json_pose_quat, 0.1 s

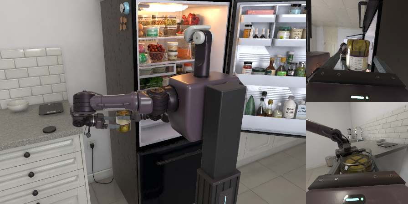R 462 263 1033, 42 91 0, 91 -42 0, 83. L 456 300 991, -8 -96 -26, 100 -8 0, 107. Camera -762 672 1572, 84 -43 -34, -46 -89 0
{"right": {"position": [0.462, 0.263, 1.033], "rotation": [0.380, -0.597, -0.380, -0.596], "gripper": 0.083}, "left": {"position": [0.456, 0.300, 0.991], "rotation": [0.413, 0.583, 0.537, -0.448], "gripper": 0.107}}

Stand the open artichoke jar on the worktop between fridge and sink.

{"right": {"position": [0.461, 0.263, 1.035], "rotation": [0.380, -0.596, -0.380, -0.596], "gripper": 0.073}, "left": {"position": [0.453, 0.269, 0.992], "rotation": [0.412, 0.585, 0.536, -0.448]}}
